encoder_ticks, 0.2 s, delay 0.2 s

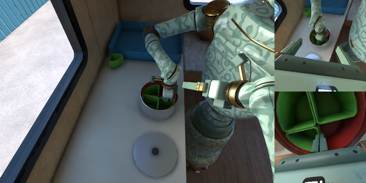R joints 72 34 -87 123 -150 111 83, 349 -104 76, -2 1 -100, -51 -86 0, 2. L joints 71 41 -37 138 -113 96 -54, 339 54 355, 7 -74 -67, -89 26 -38, 110. Torso joints 310. Base. Camera 635 270 756, -19 -57 -80, -93 36 -3
2864,2439,1055,3452,346,3307,2990,2,2851,2511,1626,3619,765,3142,1430,110,310,0,0,2048

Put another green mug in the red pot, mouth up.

2863,2439,1055,3450,346,3307,2989,15,2851,2511,1626,3619,765,3142,1430,110,310,0,0,2048
